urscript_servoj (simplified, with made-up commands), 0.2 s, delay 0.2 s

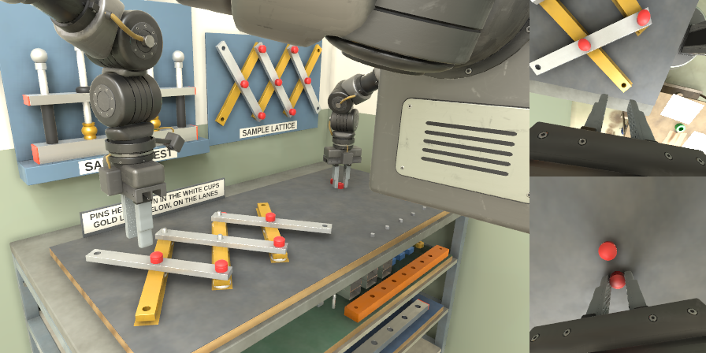R joints 83 36 -126 43 -56 23 -40, 601 -513 34, 0 0 -100, -55 -83 0, 23. L joints 105 35 -122 115 -64 1 -106, 470 258 162, 0 0 -100, -100 6 0, 32. Torso joints 876. Camera -56 524 433, 66 -69 -30, -72 -70 1
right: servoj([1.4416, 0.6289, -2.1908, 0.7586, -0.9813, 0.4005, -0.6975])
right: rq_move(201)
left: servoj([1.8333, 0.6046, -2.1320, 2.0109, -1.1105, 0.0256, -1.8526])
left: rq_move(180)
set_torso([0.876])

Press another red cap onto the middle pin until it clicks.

right: servoj([1.4858, 0.6541, -2.1797, 0.8193, -1.0145, 0.3759, -0.6894])
right: rq_move(254)
left: servoj([1.8338, 0.6058, -2.1320, 2.0138, -1.1106, 0.0242, -1.8513])
